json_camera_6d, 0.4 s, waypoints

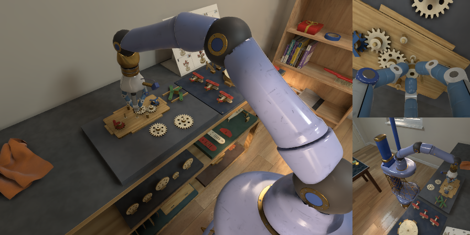R -156 -47 763, -1 71 70, -77 44 -46, 12, tips 0 -13 146, 13 7 146, -13 7 146. Base. Camera 606, 0 -71 -71
{"arm": {"position": [-0.156, -0.047, 0.763], "rotation": [0.636, 0.550, -0.542, -0.772, 0.441, -0.458], "gripper": 0.012, "thumb": [0.000, -0.013, 0.146], "index": [0.013, 0.007, 0.146], "middle": [-0.013, 0.007, 0.146]}, "base": [0.000, 0.000, 0.000]}

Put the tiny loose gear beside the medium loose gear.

{"arm": {"position": [-0.164, -0.042, 0.767], "rotation": [0.642, 0.551, -0.533, -0.767, 0.443, -0.465], "gripper": 0.000, "thumb": [0.000, -0.001, 0.140], "index": [-0.003, 0.000, 0.137], "middle": [0.002, -0.001, 0.137]}, "base": [0.000, 0.000, 0.000]}
